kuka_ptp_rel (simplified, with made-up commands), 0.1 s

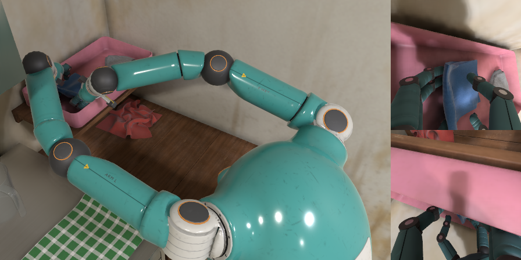R joints 133 9 -104 47 -99 62 138, 690 135 1082, 76 -3 -65, -28 89 -37, 40, tips 0 -29 146, 12 28 147, -12 28 146. L joints 104 44 -52 43 -92 67 -53, 775 168 1087, 54 -38 -75, 14 -84 53, 40, tips 0 29 146, 12 -28 146, -12 -28 146. Torso joints 442. Base. Camera -271 527 1848, 54 -49 -68, -66 -75 2

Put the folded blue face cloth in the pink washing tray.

R: PTP_REL {A1 0.36, A2 -1.33, A3 0.03, A4 -0.96, A5 -0.27, A6 0.16, A7 -0.04}
R: GRIP(40.2)
L: PTP_REL {A1 -0.08, A2 1.22, A3 0.27, A4 1.01, A5 0.36, A6 0.63, A7 -0.02}
L: GRIP(40.6)
